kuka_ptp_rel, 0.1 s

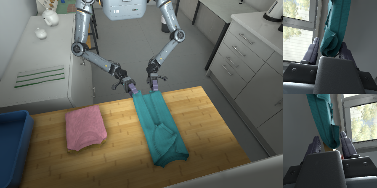R joints 27 26 -65 86 39 -14 -55, 644 -81 883, 97 24 0, 0 0 100, 51. L joints 41 23 -87 80 50 -23 -44, 650 43 881, 97 -24 0, 0 0 -100, 51. Torso joints 388. Base. Camera 1206 -227 1600, -60 20 -77, 28 96 3

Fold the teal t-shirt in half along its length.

R: PTP_REL {A1 0.02, A2 0.04, A3 0.02, A4 0.09, A5 -0.03, A6 -0.06, A7 -0.02}
R: GRIP(42.0)
L: PTP_REL {A1 0.01, A2 0.03, A3 0.00, A4 0.11, A5 0.02, A6 -0.06, A7 -0.07}
L: GRIP(41.9)
